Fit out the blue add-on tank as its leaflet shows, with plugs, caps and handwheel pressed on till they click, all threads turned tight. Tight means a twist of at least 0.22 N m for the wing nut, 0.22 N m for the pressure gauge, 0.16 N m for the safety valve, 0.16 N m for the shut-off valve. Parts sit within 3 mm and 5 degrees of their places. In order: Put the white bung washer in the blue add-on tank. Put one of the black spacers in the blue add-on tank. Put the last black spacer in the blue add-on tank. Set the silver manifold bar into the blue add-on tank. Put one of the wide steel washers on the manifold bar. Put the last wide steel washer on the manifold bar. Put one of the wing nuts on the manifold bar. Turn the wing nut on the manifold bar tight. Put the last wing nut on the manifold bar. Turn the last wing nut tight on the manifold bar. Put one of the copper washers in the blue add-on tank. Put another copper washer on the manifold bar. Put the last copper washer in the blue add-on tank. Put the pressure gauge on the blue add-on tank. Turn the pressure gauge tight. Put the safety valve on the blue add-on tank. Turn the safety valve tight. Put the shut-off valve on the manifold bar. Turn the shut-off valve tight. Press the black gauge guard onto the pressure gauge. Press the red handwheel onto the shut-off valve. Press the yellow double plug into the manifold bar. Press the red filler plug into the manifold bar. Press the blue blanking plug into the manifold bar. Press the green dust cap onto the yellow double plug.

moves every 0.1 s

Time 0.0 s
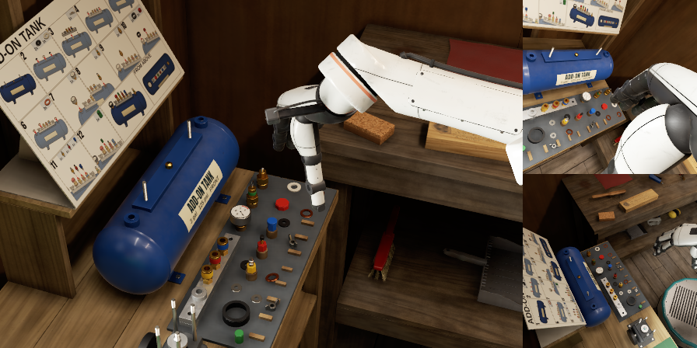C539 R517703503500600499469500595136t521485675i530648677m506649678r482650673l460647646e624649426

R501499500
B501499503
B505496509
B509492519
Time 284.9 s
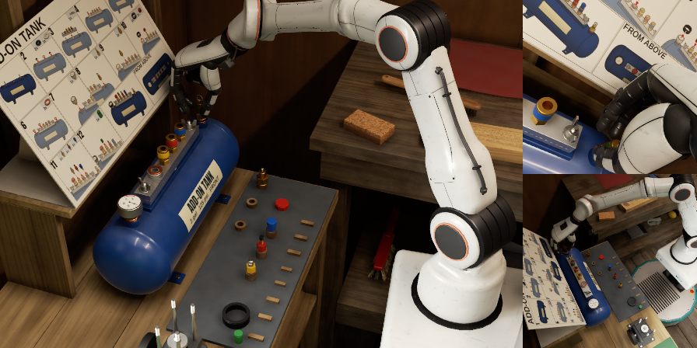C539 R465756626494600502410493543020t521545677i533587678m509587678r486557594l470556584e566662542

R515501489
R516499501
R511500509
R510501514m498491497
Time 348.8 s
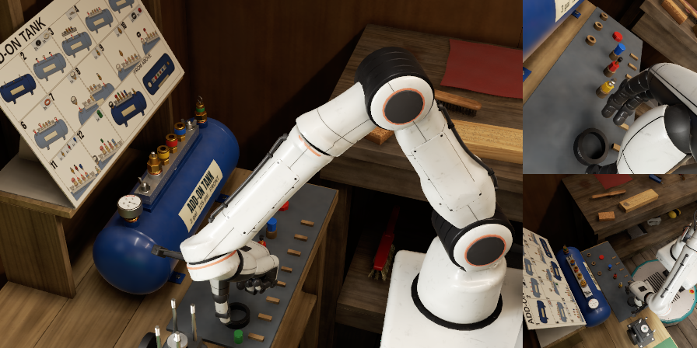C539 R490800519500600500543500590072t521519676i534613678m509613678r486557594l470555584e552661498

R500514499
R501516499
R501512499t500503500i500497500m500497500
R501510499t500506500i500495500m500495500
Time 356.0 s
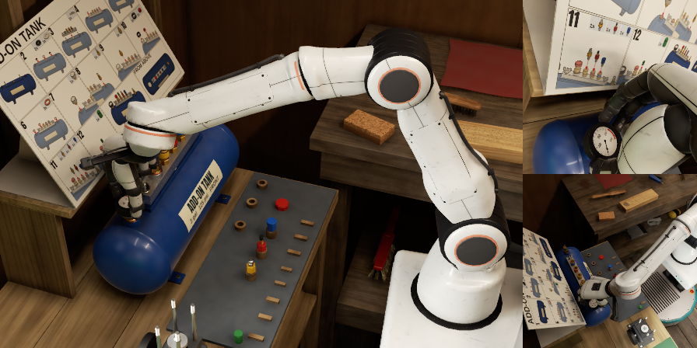C539 R437756545500600500457500590051t520528677i535601678m508601678r485561580l469560572e555659509

R505479501t500500499i500501500m500501500
R521478509r500500501l500500501
R537484518500501499500t501500500i500501500r500500504l500500504
R547493523500502500500t501501501i499501500m501501500r500499506l501497507
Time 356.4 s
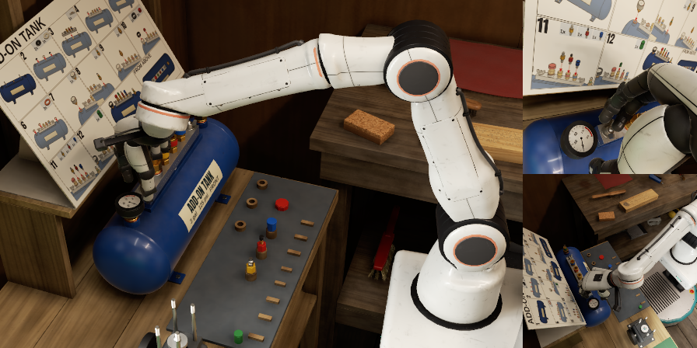C539 R446747550500600500457500590052t520528676i535601678m508602678r485561581l468560573e564655510

R550502525500503500500t501502501r500497510l502496508
R551507526500503499500l501497506
R550509526500503499500r500500503l500500502
R549512526500504499500r500500503l500500503
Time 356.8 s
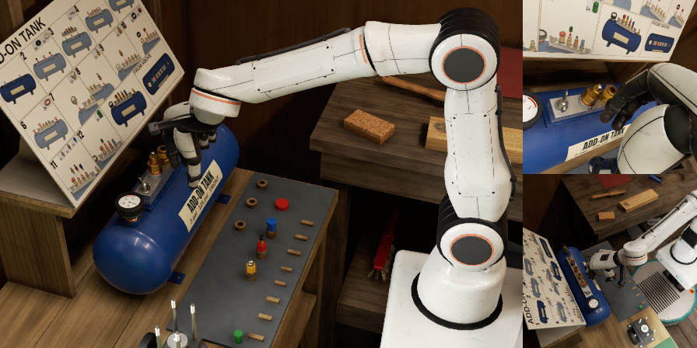C539 R467750562499600499461500592051t521530677i534602678m509602678r485558591l469556582e581650510

R549515526501504499500
R548517527501504499500
R547518527501504499500r500499501
R546520527501504499500r500499501l501500501
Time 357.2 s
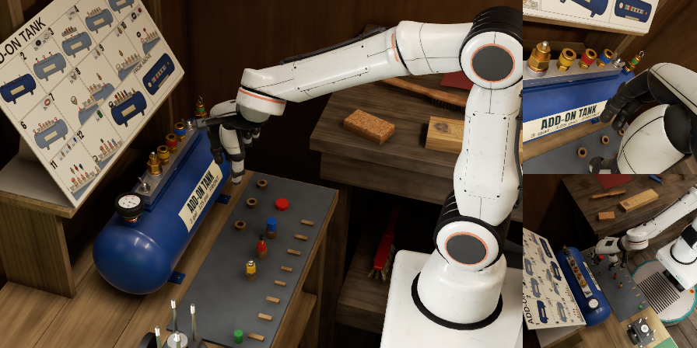C539 R489757574499600499466501594051t521530677i534602678m509602678r486558593l469556584e592649508

R545522528501504499500
R543525529501504499500
R540527528501503499500
R537531529501503499500
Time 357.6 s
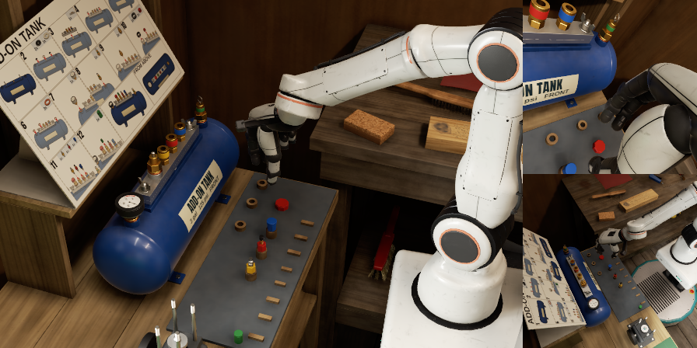C539 R507768587499600499471501596051t521530677i534602678m509602678r486557594l470556585e595649507

R533534529501504499500
R526539529502504499500
R518542527502503500500
R507540520
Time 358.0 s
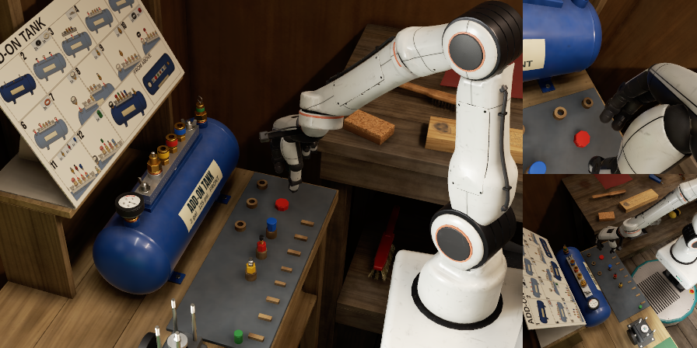C539 R519786601500600498475502597051t521530677i534602678m509602678r486557594l470556585e586650517

R498533514502502500500
R493524510
R492515506
R493511504
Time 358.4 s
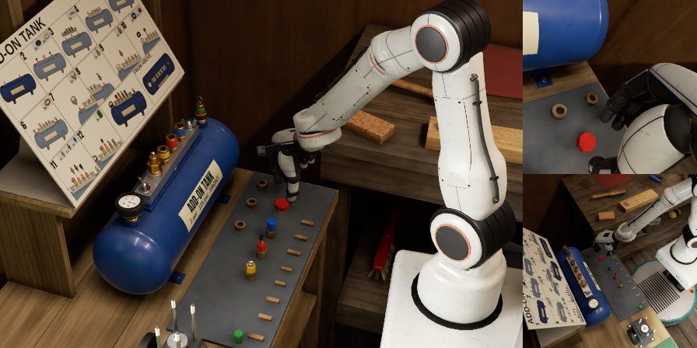C539 R517797606500600499477501597051t521530677i534602678m509602678r486557594l470556585e577653527

R494509502501501500500
R496504501
hold
R500499499
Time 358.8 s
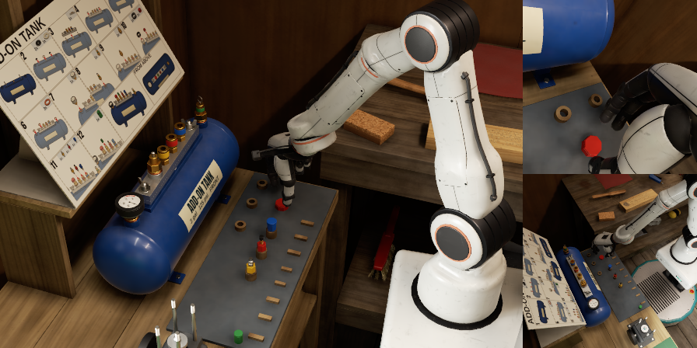C539 R516800607500600500478501597051t521530677i534602678m509602678r486557594l470556585e574655529

hold
R501501499t500503500i500497500m500498500
R501507499t500504499i500499500m500499500r500500499l500500499
R501514499t500506499i500498500m500498500r500500496l500500496
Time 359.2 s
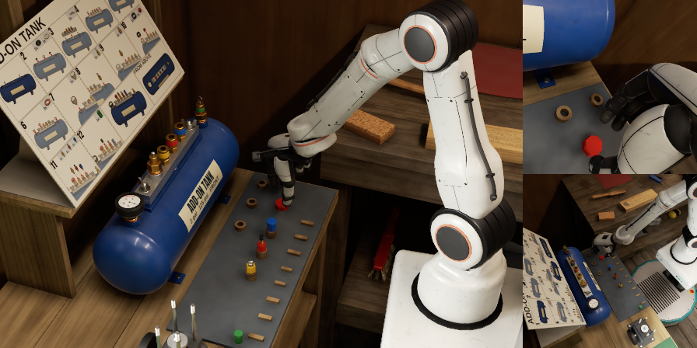C539 R515801607500600500478500598047t521533677i534600678m509601678r486557594l470556585e573655530

R501515499t500501500m500500501r501500500l501500500
R501512499t500503500i500498500m500498500r500500499l501500499
R500510499t500500501i500498500m500498500r500500502l500500502
R500509499t500504500i500495500m500494500l500500501
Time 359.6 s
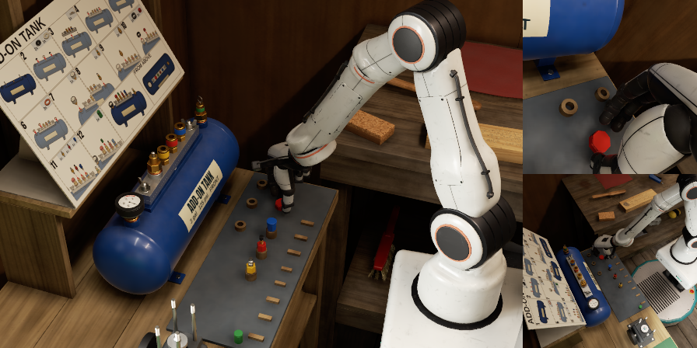C539 R515807607500600500478500598042t521536677i534599678m509600678r486557592l470556583e569657534

Rt500504500i500495500m500495500
Rt500505500i500495500m500495500r500500501
R501499498t500504500i500495500m500494500
Rt500504500i500495500
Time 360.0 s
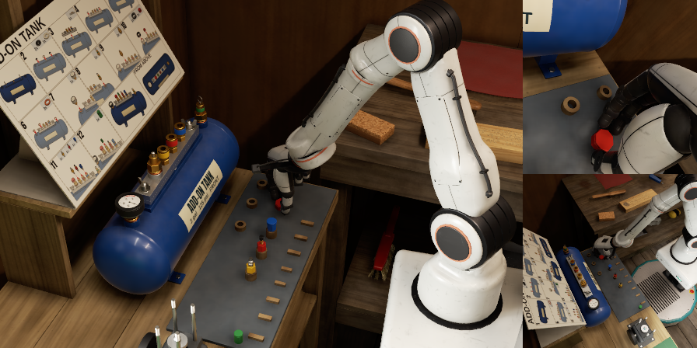C539 R515809607500600500478500598031t522541677i534592678m509593678r486557594l470556584e568658534

Rt500504500i500495500m500495500
Rt500499500i500498500m500494500
Rt500501499m500499499
Rt500506498i500498499m500498498r500501498l500500498
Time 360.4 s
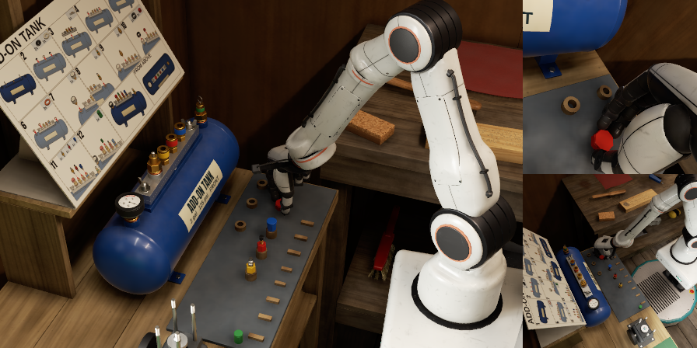C539 R515809607500600500478500598027t521540677i534590678m509588679r486557594l470556584e568658534

Rm500500499r500500496l501500496
Rt500505499r500500496
Rr500500496l501501497
R501495499r500501497l500501497
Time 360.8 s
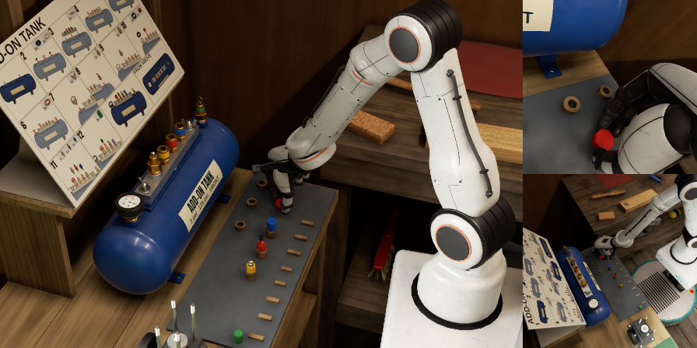C539 R515809606500600500478500598026t521542676i534590678m509589678r486557589l470556580e568658534

R501490499r500501497
R500485499
R499481499
R498474498m500498499r499501499
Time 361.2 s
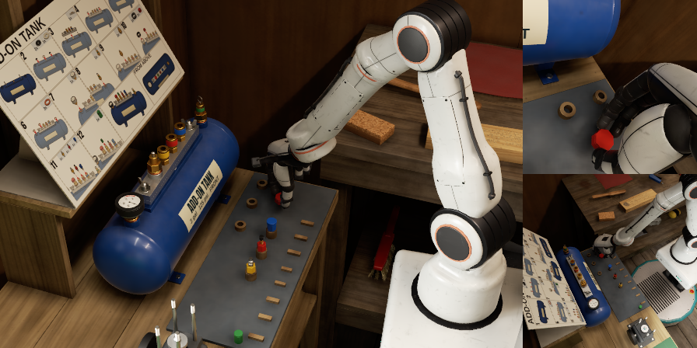C539 R515803606500600500478500598026t521542676i534590678m509589678r486558587l470557578e572656531

R496467496l500500499
R490458494i499497499r500501498
R483454491t501505499l500501499
R477451487l501501499
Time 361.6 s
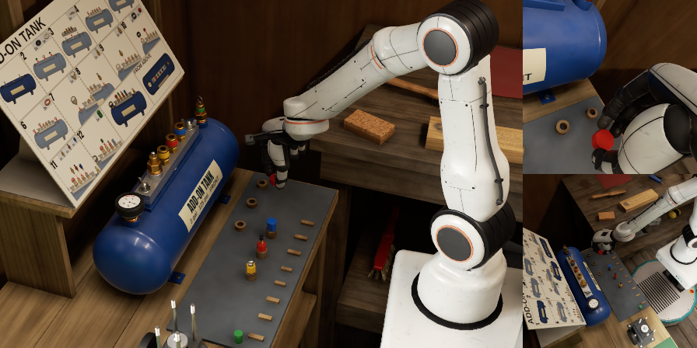C539 R511785604499600500478499598026t521542676i534589678m509589678r486559585l469557577e580651521

R473452484499501499500r500501499
R468453483
R464456481
R462458480499500500500
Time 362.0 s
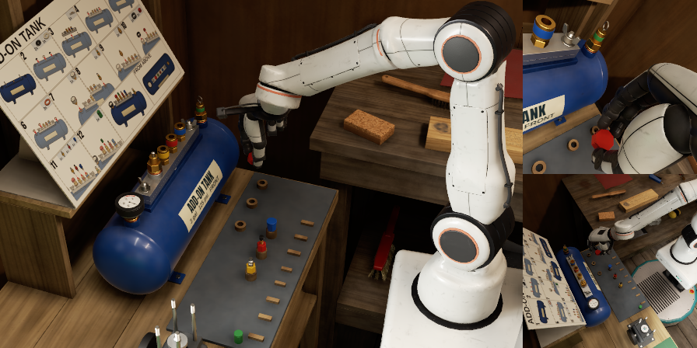C539 R497765597500600500479500598026t522542676i534589678m509589678r486559584l470558576e584650514

R460460479
R458463478
R458467477500501500500
R456468476
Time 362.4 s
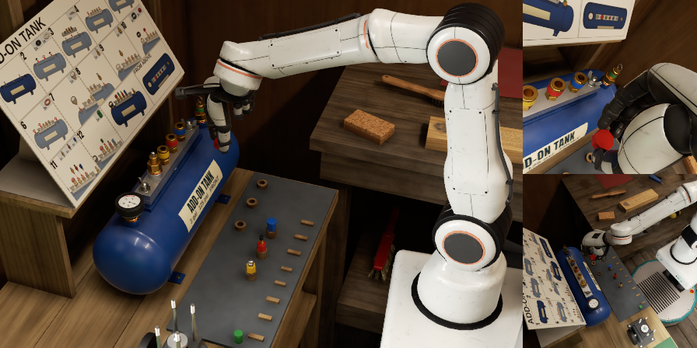C539 R479749588500600501480499598026t522542676i534589678m509589678r486559584l470558576e579651514

R455471476
R453474476499500500500
R455479477
R458486478
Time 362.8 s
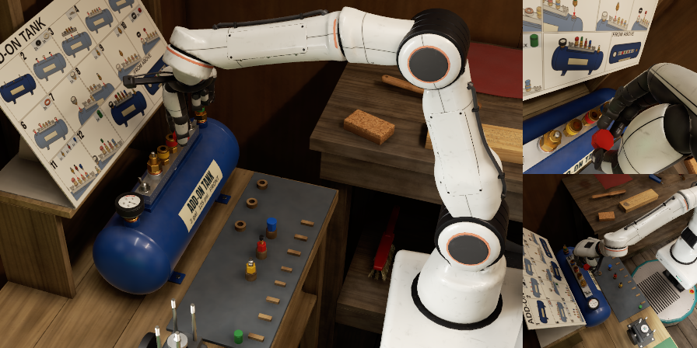C539 R458737578501600500481500598026t522542676i534589678m509589678r486559584l470558576e567654515

R467495482500500501500
R477503487
R487508492
R495506496
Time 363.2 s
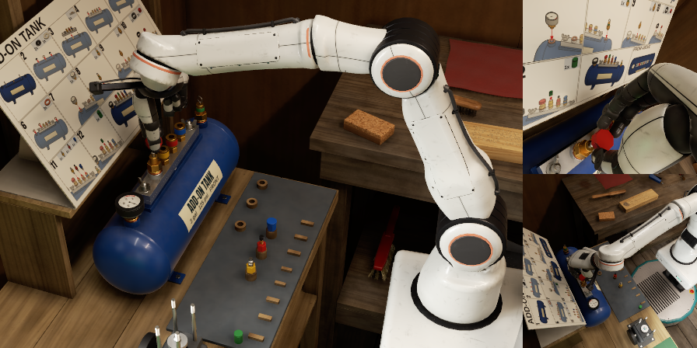C539 R447738572501600500481500598026t522542676i534589678m509589678r486559584l470558576e558658516

hold
hold
hold
R501502499499500500500
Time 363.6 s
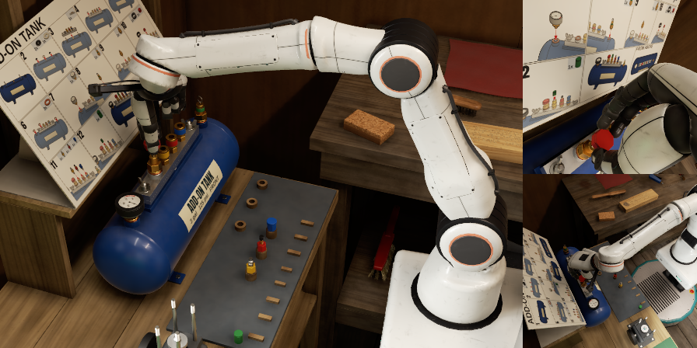C539 R447739572500600500481500598026t522542676i534589678m509589678r486559584l470558576e558658515

R501504499498500500500
R501505499
R501505498
R501507498
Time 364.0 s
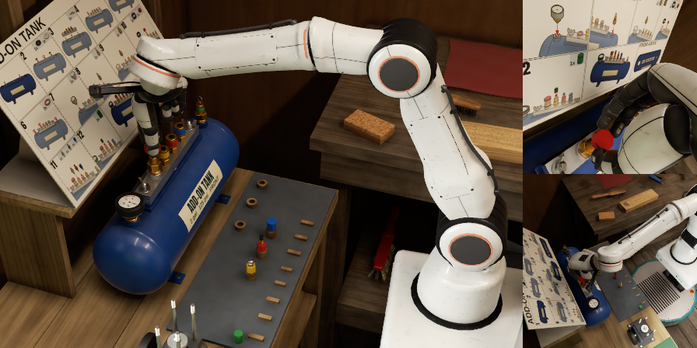C539 R447741572500600498481502598026t522542676i534589678m509589678r486559584l470558576e558658516

R501507499
R501504499
hold
hold
R501500499t500508498i500496499m500497499
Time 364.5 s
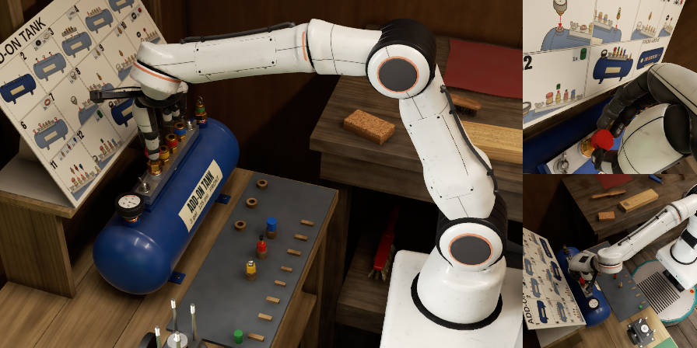C539 R447743572500600498481502598026t522542676i534589678m509589678r486559584l470558576e557658516

R501501499t501519495i499491498m500492497
R501504499t502530490i498486496m499487495r499500499l500500499
R501507498t503534488i497484495m499485494r499501497l500501498
R501509498i497483494m499485494r499501496l500501497
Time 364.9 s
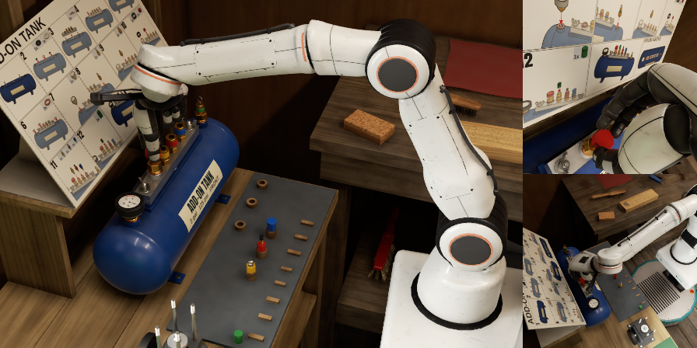C539 R447744572500600498481502598022t521545676i534588678m509588677r486559583l469558575e557658516

R501512499
R501515499r500501498
R501518499i498485495l500500499
hold
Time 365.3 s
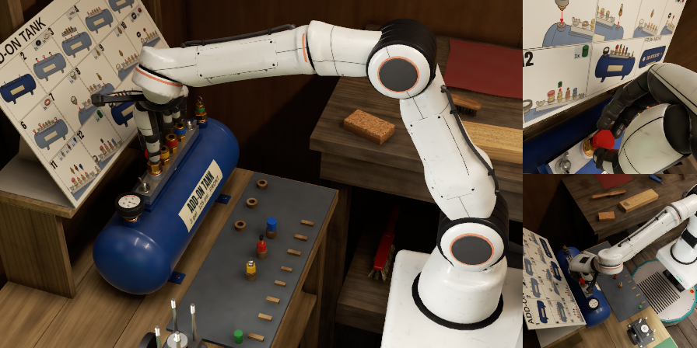C539 R447745572499600498481501598022t520544676i534587677m508587677r486561580l469559573e557658516

R501518498
hold
hold
R501509498
R502502498
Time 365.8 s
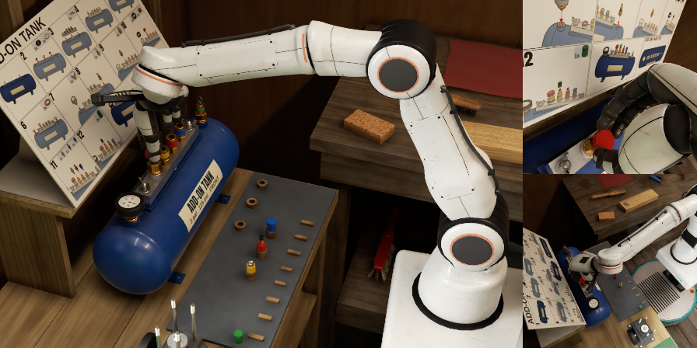C539 R447745572500600498481502598022t520544676i534587677m509587677r486561580l468559573e557658516

R501498498
R501495499500500500500
hold
R501496499i497484495m499484493r500501499
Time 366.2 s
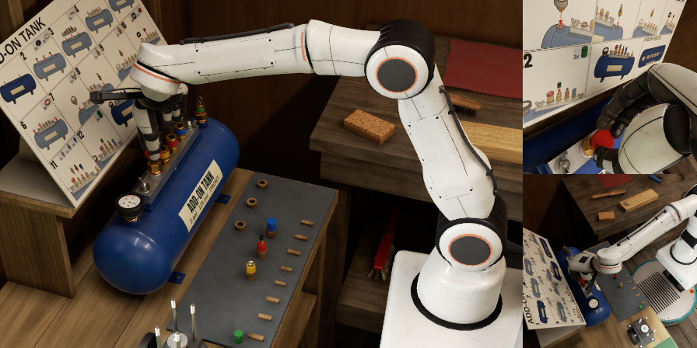C539 R447744572500600497481503598021t520545676i534588678m509588678r486561580l468559573e557658516

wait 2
R501498499t502516495i498492497m500492496
R501499499t500499500i500500499m501500500r500499500
Rt500499500i500501500m500501500
R501497498t500499500i500501500m500502500
